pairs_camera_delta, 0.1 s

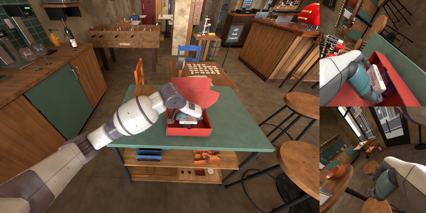R 652 104 202, 76 8 64, 39 74 -55, 30, tips 21 33 153, 30 83 155, 6 83 154. L 163 67 681, 1 41 91, -100 -2 2, 65, tips 21 0 153, 21 -114 154, 9 -56 79. Head 15 42. Camera 1404, 0 -74 -68

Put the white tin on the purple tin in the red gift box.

R: position x=+0 y=+0 z=+0 grip=-1 thumb thumb_x=+1 thumb_y=+0 thumb_z=+0 index index_x=+0 index_y=+0 index_z=+0 middle middle_x=+0 middle_y=+0 middle_z=+0 | L: position x=+0 y=+22 z=+22 rotation rx=-0.1 ry=+0.6 rz=-0.1 grip=-16 thumb thumb_x=+1 thumb_y=-17 thumb_z=+1 index index_x=+1 index_y=+17 index_z=+1 middle middle_x=+0 middle_y=+0 middle_z=+0
